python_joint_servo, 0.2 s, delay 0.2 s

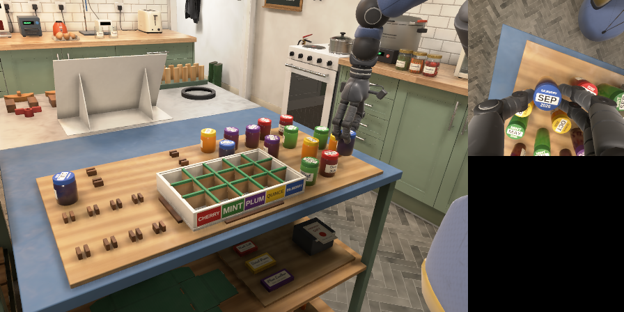R joints 52 140 -95 116 -50 12 22, 16 -858 123, 1 0 -100, 68 73 0, 40, tips 0 -31 176, 15 32 178, -15 31 178. Torso joints 711. Base. Camera 424 172 525, -5 -90 -43, -100 3 5
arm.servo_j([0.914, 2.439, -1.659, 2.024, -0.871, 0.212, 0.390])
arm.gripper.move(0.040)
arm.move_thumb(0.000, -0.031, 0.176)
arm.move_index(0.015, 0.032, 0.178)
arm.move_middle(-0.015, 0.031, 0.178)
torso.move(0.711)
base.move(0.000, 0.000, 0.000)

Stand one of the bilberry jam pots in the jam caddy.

arm.servo_j([0.846, 2.403, -1.479, 2.066, -0.942, 0.255, 0.379])
arm.gripper.move(0.025)
arm.move_thumb(0.000, -0.010, 0.168)
arm.move_index(0.015, 0.015, 0.173)
arm.move_middle(-0.015, 0.014, 0.173)
